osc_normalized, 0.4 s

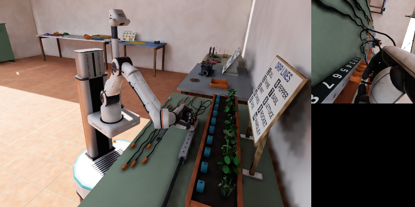R 688 117 876, 55 70 -46, -78 62 1, 4, tips 24 48 155, 25 86 157, 9 62 105, -14 57 95, -31 56 85. Base. Camera 1108 -687 1420, -60 68 -43, 74 67 3

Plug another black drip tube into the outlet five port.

[0.000, 0.000, 0.000, 0.000, 0.000, 0.000, 1.00, -0.004, 0.033, -0.004, 0.009, -0.053, -0.006, 0.000, 0.000, 0.000, 0.000, 0.000, 0.000, 0.000, 0.000, 0.000, 0.000, 0.000, 0.000]
